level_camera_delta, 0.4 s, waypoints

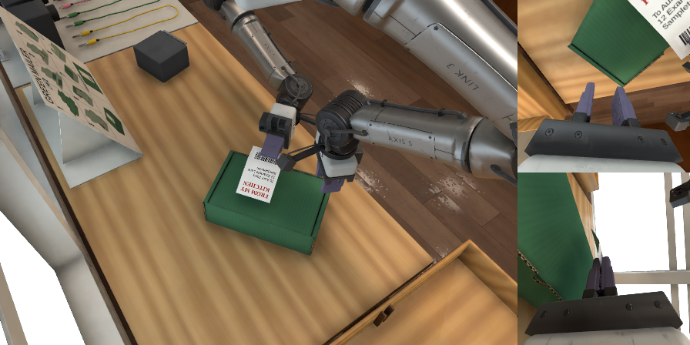R 39 714 583, -33 14 -93, -5 -99 -13, 0. L 153 681 493, 0 100 0, -16 0 99, 30. Base. Camera 858, 2 80 60, 100 -2 0

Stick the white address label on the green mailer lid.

R500500500500500500499 L500500501500502500500 B500500500
